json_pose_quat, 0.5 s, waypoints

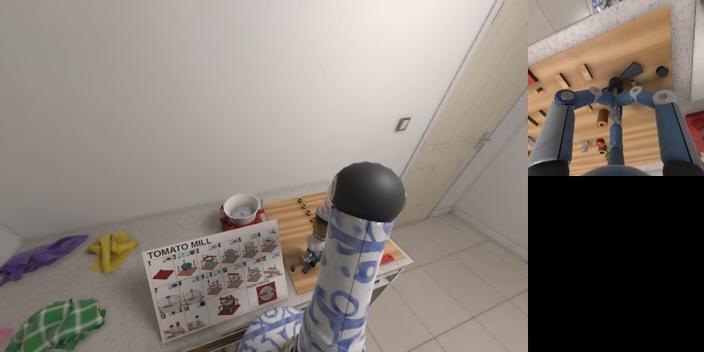R 342 -185 941, 0 1 -100, 77 63 0, 4, tips 0 -10 132, 8 5 132, -9 5 132. Base. Camera 25 125 1621, 78 -24 -57, -30 -96 0
{"arm": {"position": [0.342, -0.185, 0.941], "rotation": [0.001, -0.427, -0.904, -0.003], "gripper": 0.004, "thumb": [0.000, -0.010, 0.132], "index": [0.008, 0.005, 0.132], "middle": [-0.009, 0.005, 0.132]}, "base": [0.000, 0.000, 0.000]}

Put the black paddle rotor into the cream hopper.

{"arm": {"position": [0.389, -0.142, 1.011], "thumb": [0.000, 0.006, 0.120], "index": [-0.011, -0.006, 0.113], "middle": [0.012, -0.008, 0.112]}}
